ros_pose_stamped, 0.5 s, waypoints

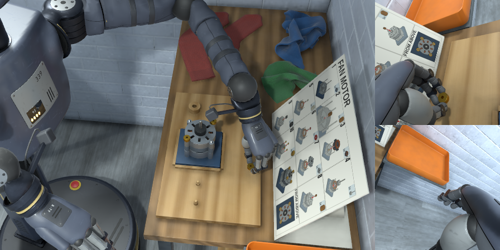R 404 -271 277, 0 0 -100, 100 0 0, 96, tips 15 -12 123, 21 106 124, 4 106 125, -13 107 122, -28 104 102. L 626 165 55, 0 0 -100, -79 61 0, 6, tips 15 -34 123, 23 -63 125, 6 -49 123, -10 -43 57, -22 -41 52. Camera 721 -523 1049, -24 58 -78, 92 38 0
right_pose: {position: {x: 0.4045, y: -0.2712, z: 0.2771}, orientation: {x: -0.707, y: -0.707, z: 0.000, w: 0.000}}
right_gripper: {position: 0.0960}
right_thumb: {thumb_x: 0.0149, thumb_y: -0.0120, thumb_z: 0.1231}
right_index: {index_x: 0.0211, index_y: 0.1056, index_z: 0.1242}
right_middle: {middle_x: 0.0039, middle_y: 0.1063, middle_z: 0.1253}
right_ring: {ring_x: -0.0125, ring_y: 0.1067, ring_z: 0.1216}
right_little: {little_x: -0.0281, little_y: 0.1044, little_z: 0.1022}
left_pose: {position: {x: 0.6256, y: 0.1653, z: 0.0550}, orientation: {x: 0.441, y: -0.897, z: 0.001, w: 0.002}}
left_gripper: {position: 0.0065}
left_thumb: {thumb_x: 0.0147, thumb_y: -0.0344, thumb_z: 0.1232}
left_index: {index_x: 0.0231, index_y: -0.0625, index_z: 0.1248}
left_middle: {middle_x: 0.0061, middle_y: -0.0493, middle_z: 0.1232}
left_ring: {ring_x: -0.0104, ring_y: -0.0431, ring_z: 0.0570}
left_little: {little_x: -0.0221, little_y: -0.0413, little_z: 0.0520}

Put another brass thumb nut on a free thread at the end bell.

right_pose: {position: {x: 0.4044, y: -0.2710, z: 0.2772}, orientation: {x: -0.707, y: -0.707, z: 0.000, w: 0.000}}
left_pose: {position: {x: 0.5974, y: 0.1702, z: 0.1195}, orientation: {x: 0.589, y: -0.808, z: 0.002, w: 0.001}}
left_gripper: {position: 0.0000}
left_thumb: {thumb_x: 0.0150, thumb_y: -0.0426, thumb_z: 0.1220}
left_index: {index_x: 0.0227, index_y: -0.0561, index_z: 0.1234}
left_middle: {middle_x: 0.0062, middle_y: -0.0474, middle_z: 0.1233}
left_ring: {ring_x: -0.0107, ring_y: -0.0433, ring_z: 0.0567}
left_little: {little_x: -0.0219, little_y: -0.0413, little_z: 0.0516}
